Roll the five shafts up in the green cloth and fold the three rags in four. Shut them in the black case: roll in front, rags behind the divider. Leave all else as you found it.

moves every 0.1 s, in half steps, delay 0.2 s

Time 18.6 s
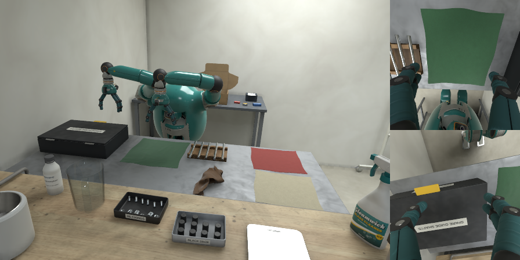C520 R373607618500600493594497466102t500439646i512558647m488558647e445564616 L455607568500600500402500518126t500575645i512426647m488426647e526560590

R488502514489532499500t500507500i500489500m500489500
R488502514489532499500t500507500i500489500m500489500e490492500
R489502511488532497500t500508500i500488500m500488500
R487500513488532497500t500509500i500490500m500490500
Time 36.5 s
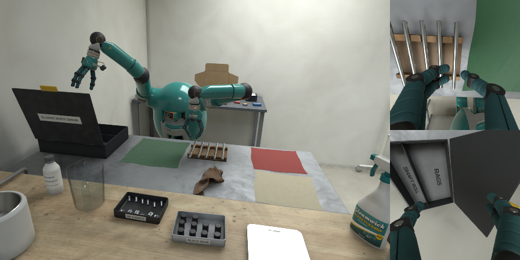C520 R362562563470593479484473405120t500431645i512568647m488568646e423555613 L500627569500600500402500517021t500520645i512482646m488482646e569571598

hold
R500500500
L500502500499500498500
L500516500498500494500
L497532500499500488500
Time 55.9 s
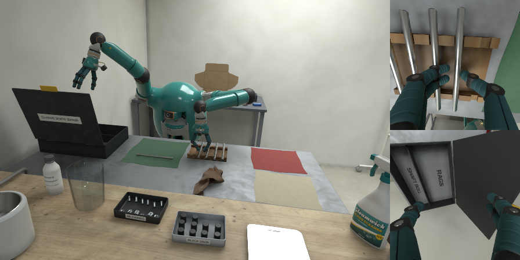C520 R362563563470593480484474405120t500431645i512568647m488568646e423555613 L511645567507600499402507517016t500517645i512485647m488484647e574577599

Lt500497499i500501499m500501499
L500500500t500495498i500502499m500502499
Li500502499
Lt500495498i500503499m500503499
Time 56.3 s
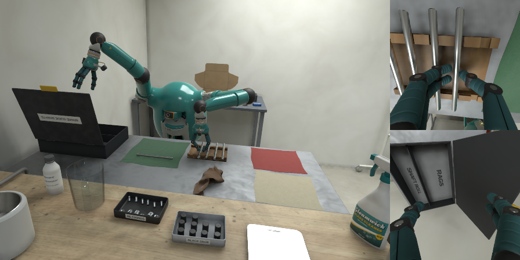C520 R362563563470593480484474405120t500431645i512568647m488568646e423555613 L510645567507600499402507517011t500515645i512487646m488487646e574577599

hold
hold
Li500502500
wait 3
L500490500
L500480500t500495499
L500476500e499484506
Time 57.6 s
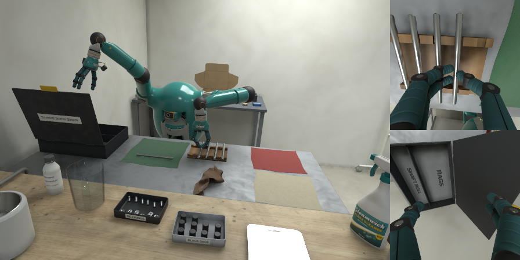C520 R362563563470593480484474405120t500431645i512568647m488568646e423555613 L510640566507600499402507517002t500510643i512490645m488490645e574574599

L479488499500486503500t500498500i500502500m500501500
L472488497500480503500t500501501i500499501m500500501
L471490495500480503500m500500501
L480496498t500502501
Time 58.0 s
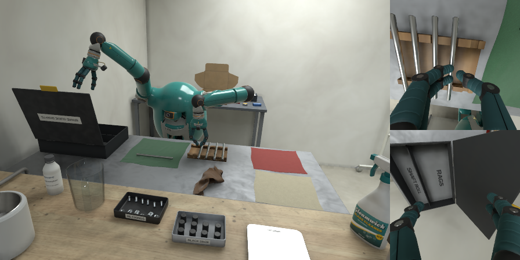C520 R362563563470593480484474405120t500431645i512568647m488568646e423555613 L506637566506600499400506508003t500510645i512491646m488490646e571573598

L494500499500496500500
hold
hold
L506502501500504500500t500504500i500497500m500496500
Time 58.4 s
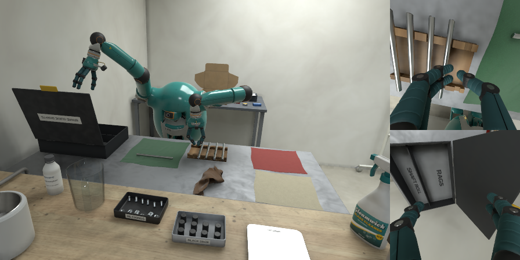C520 R362563563470593480484474405120t500431645i512568647m488568646e423555613 L503636566505600499400505502006t500512646i512489647m488489647e569573597

L511504501500508500500t500508500i500493500m500492500
L515506503502510499500t500507500
L518506504500512497500i500495500
L520508502499512498500
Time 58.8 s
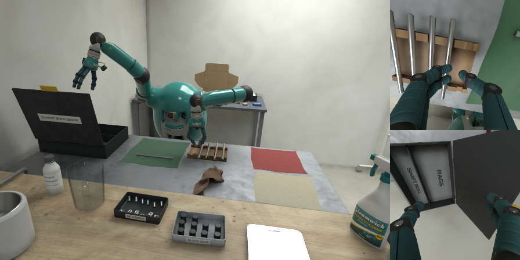C520 R362563563470593480484474405120t500431645i512568647m488568646e423555613 L505637566506600500400506507018t500518646i512484647m488483647e570574597

L518508501500510500500
L514508502502510499500
L511510501502508499500
L506512501
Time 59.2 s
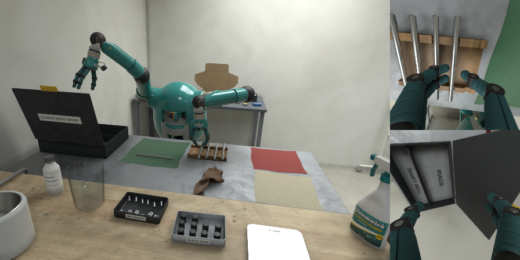C520 R362563563470593480484474405120t500431645i512568647m488568646e423555613 L509639567506600499401507515021t500520646i512482647m488481647e573575599

L503514500500502500500
L500518500
L500522500
L500522500
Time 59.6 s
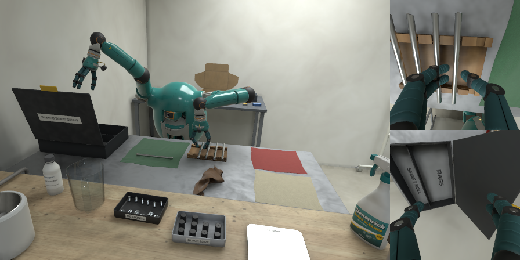C520 R362563563470593480484474405120t500431645i512568647m488568646e423555613 L510642567507600499402507517021t500520646i512482647m488481647e574576599

L500518500
L500510500
L500504500
hold
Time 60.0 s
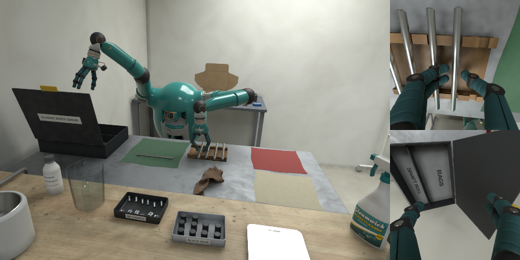C520 R362563563470593480484474405120t500431645i512568647m488568646e423555613 L510646567507600499402507517021t500520646i512482647m488481647e574577598

hold
Lt500495500i500506500m500506500
hold
Lt500495500i500506500m500506500
Lt500497500i500502500m500502500
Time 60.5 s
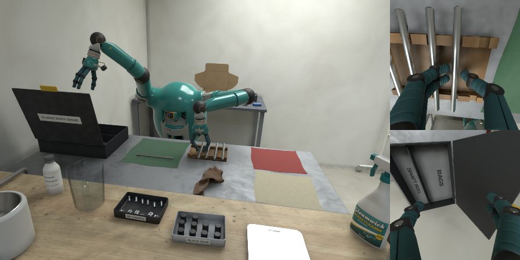C520 R362563563470593480484474405120t500431645i512568647m488568646e423555613 L510646567507600499402507517014t500516646i512485647m488485647e574577598

Lt500496499i500504499m500504499
Lt500494498i500505498m500505498
hold
Lt500494498i500505498m500505498
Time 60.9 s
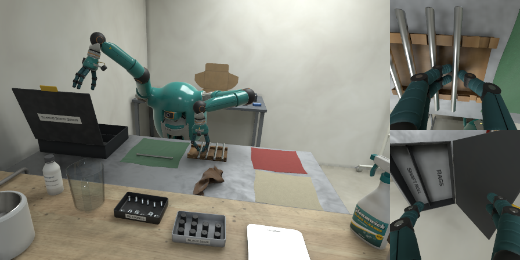C520 R362563563470593480484474405120t500431645i512568647m488568646e423555613 L510646567507600499402507517008t500513646i512488647m488488647e574577598

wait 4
L500494500
L500488500
L500482500
L498480501
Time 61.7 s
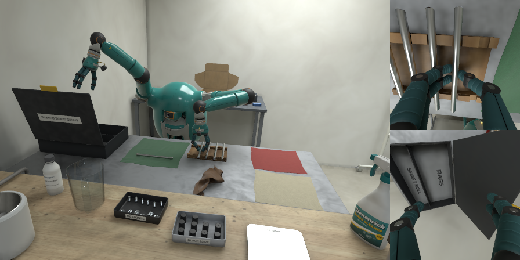C520 R362563563470593480484474405120t500431645i512568647m488568646e423555613 L510645567507600499402507517008t500513646i512488647m488488647e574577598

L498480501
L498484501
L500490500
hold
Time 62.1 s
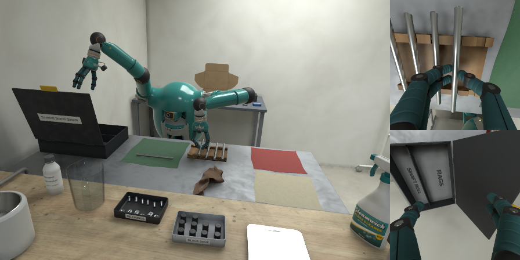C520 R362563563470593480484474405120t500431645i512568647m488568646e423555613 L510641567507600499402507517008t500513646i512488647m488488647e574576599

hold
hold
L489498499500492500500
L478494497498484501500
L469492496500480503500
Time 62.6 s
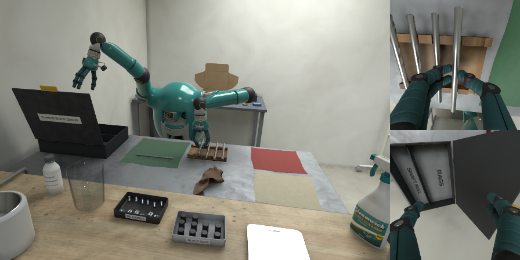C520 R362563563470593480484474405120t500431645i512568647m488568646e423555613 L510641567507600499402507517008t500513646i512488647m488488647e573576599

L466490496500478503500e475488487
L464490496500476503500
L462488494498474504500
L461490495498472504500
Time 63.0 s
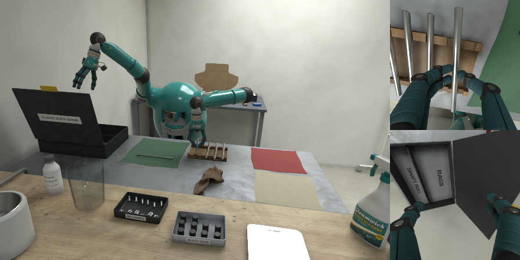C520 R362563563470593480483474405120t500431645i512568647m488568646e423555613 L503639566505600500400505501008t500513646i512488647m488488647e568574596

L459490496500472503500
L458490495501470504500
L458490495499470506500
L458490495498470504500
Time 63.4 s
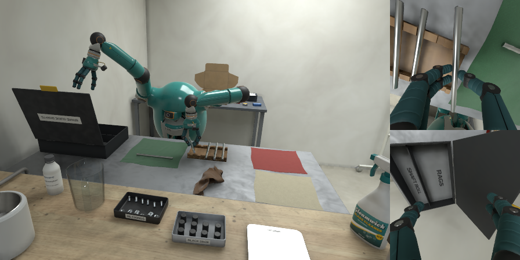C520 R362563563470593480484474405120t500431645i512568647m488568646e423555613 L494637565503600500402503481008t500513646i512488647m488488647e562573592

L458490495500472503500
L458492495500472503500
L461494495498472501500
L464498496500474500500e465490492
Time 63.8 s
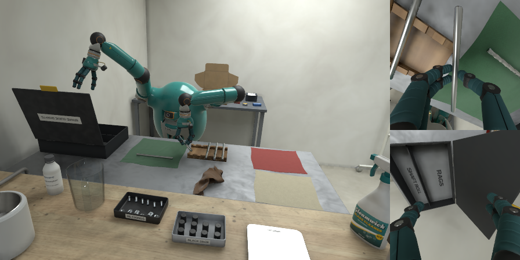C520 R362563563470593480484474405120t500431645i512568647m488568646e423555613 L485635564500600500409500459008t500513646i512488647m488488647e555572589

L464500496500474500500
L464500496498474501500
L464502496498474501500
L464506496500472500500
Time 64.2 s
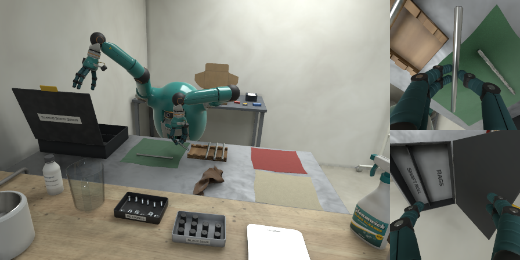C520 R362563563470593480484474405120t500431645i512568647m488568646e423555613 L477635563500600500419500442008t500513646i512488647m488488647e547571587

L461508495500470500500
L461508495500470500500
L461508495500470500500
L462510497500470500500
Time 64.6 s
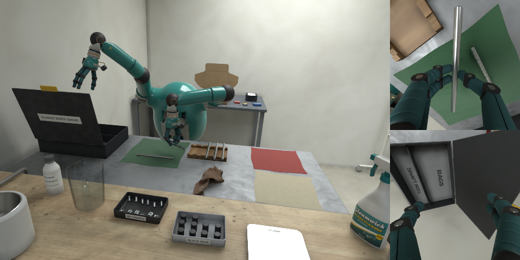C520 R362563563470593480484474405120t500431645i512568647m488568646e423555613 L469637562500600500433500426008t500513646i512488647m488488647e539571586

L464510496498470501500
L464512496498470501500
L466512496500472500500
L468512497500474500500
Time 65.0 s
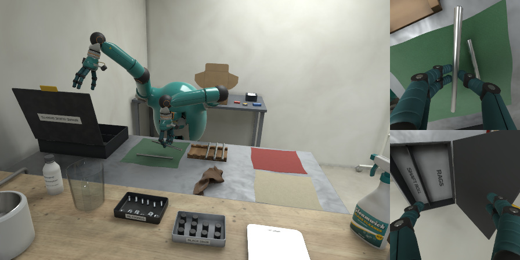C520 R362563563470593480484474405120t500431645i512568647m488568646e423555613 L461639561500600500451500413008t500513646i512488647m488488647e531572584

L469510496498474501500e467498500
L472508497498476501500
L475508497500478500500
L476506496501480502500
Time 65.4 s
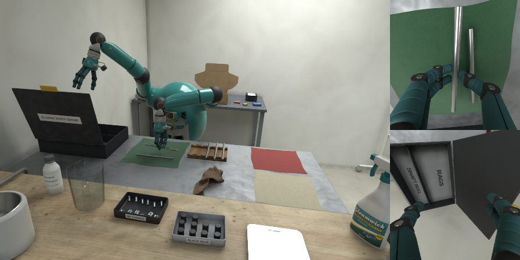C520 R362563563470593480484474405120t500431645i512568647m488568646e423555613 L454642560500600500469500405008t500513646i512488647m488488647e524573584

L480506498501484502500
L487502500500490500500
hold
hold
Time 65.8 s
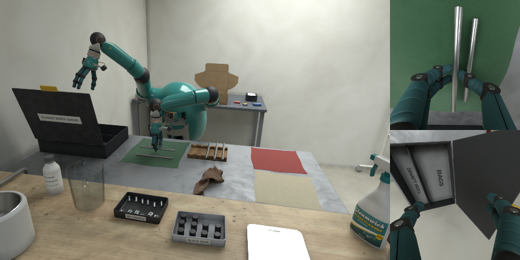C520 R362563563470593480483474405120t500431645i512568647m488568646e423555613 L449643560500600500482500402008t500513646i512488647m488488647e519574584

hold
L502508499
L500516500
L500518500
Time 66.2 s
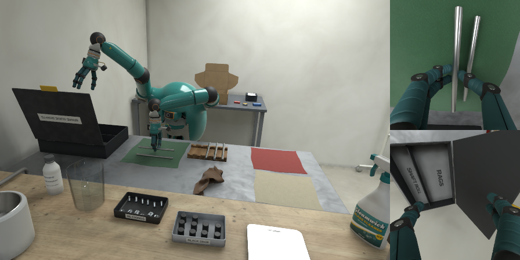C520 R362563563470593480484474405120t500431645i512568647m488568646e423555613 L449644560500600500483500401008t500513646i512488647m488488647e519574584

L500518500
L500514500
L500510500
L500506500
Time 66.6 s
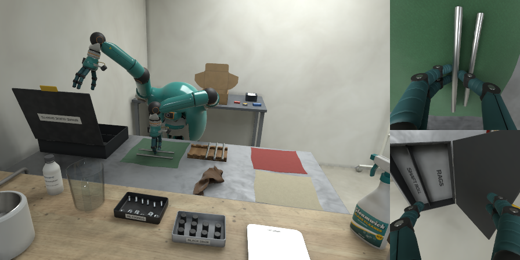C520 R362563563470593480484474405120t500431645i512568647m488568646e423555613 L449648560500600500483500401008t500513646i512488647m488488647e519576583

L500504500
L500502500
hold
hold
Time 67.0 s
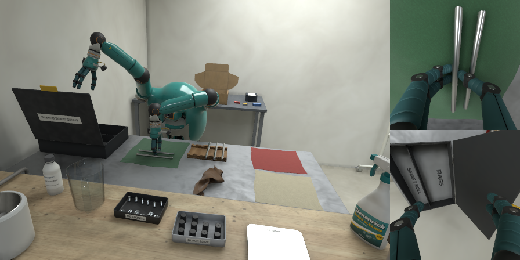C520 R362563563470593480484474405120t500431645i512568647m488568646e423555613 L449649560500600500483500401008t500513646i512488647m488488647e519577583

hold
L500500500t500497499i500502500m500502500
Lt500501500i500501500m500501500
Lt500502500i500499500m500499500
Lt500503500i500497500m500497500
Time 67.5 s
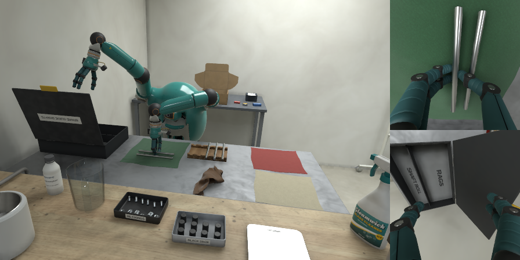C520 R362563563470593480484474405120t500431645i512568647m488568646e423555613 L449649560500600500483500401009t500514646i512487647m488488647e519577583

Lt500503500i500496500m500496500
hold
hold
hold
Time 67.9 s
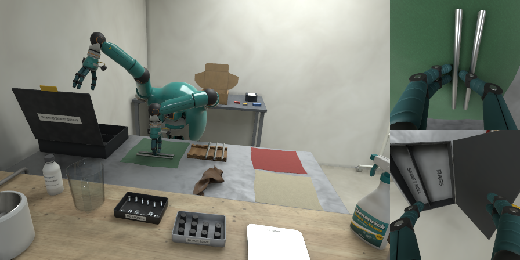C520 R362563563470593480484474405120t500431645i512568647m488568646e423555613 L449649560500600500483500401016t500517646i512484647m488485647e519577583

hold
hold
hold
hold
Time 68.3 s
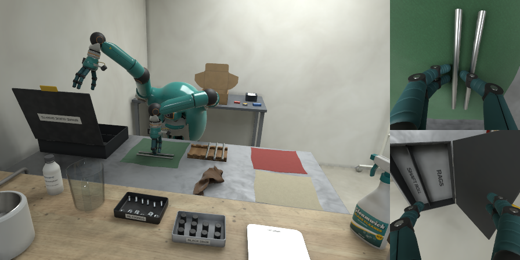C520 R362563563470593480484474405120t500431645i512568647m488568646e423555613 L449649560500600500483500401017t500518646i512484647m488484647e519577583

L500498500
L500488500t500502500i500498500m500498500
L500478500
L500474500
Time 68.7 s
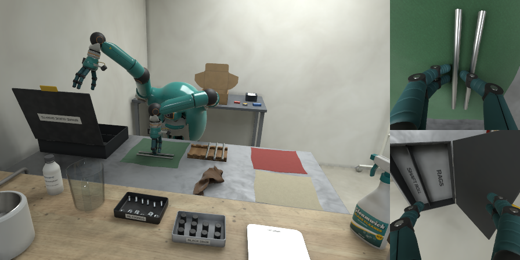C520 R362563563470593480484474405120t500431645i512568647m488568646e423555613 L449648560500600500483500401018t500518646i512483647m488484647e519576583

L500474500
L506476501500504500500
L513480500500508500500
L522482503500514500500
